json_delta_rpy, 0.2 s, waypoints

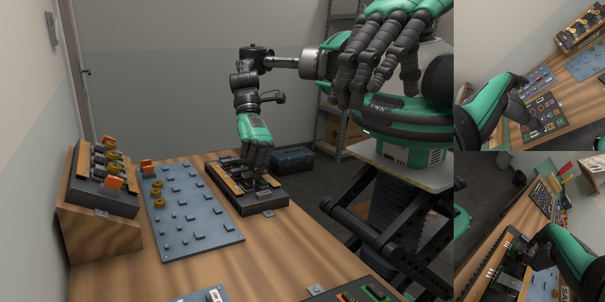R 429 -60 76, 17 0 -98, 2 100 1, 5, tips 15 32 124, 16 59 126, 7 45 62, -10 43 56, -22 42 51. L 431 242 319, 0 0 -100, -100 0 0, 96, tips 15 12 123, 21 -106 124, 4 -106 125, -13 -107 122, -28 -104 102. Base. Camera 736 500 387, -36 -85 -38, -92 39 0

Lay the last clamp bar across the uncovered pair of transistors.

{"right": {"position": {"x": 1.1, "y": 0.4, "z": -3.3}, "rotation": {"roll": 0.0, "pitch": 0.0, "yaw": 0.7}, "grip": 0.00, "thumb": {"thumb_x": 0.9, "thumb_y": 11.4, "thumb_z": -3.5}, "index": {"index_x": 2.0, "index_y": -11.8, "index_z": -4.0}, "middle": {"middle_x": 0.0, "middle_y": 0.0, "middle_z": -0.1}, "ring": {"ring_x": -0.2, "ring_y": 0.3, "ring_z": -0.2}, "little": {"little_x": 0.4, "little_y": 0.0, "little_z": 0.0}}, "left": {"position": {"x": 0.1, "y": 0.0, "z": 0.0}}}
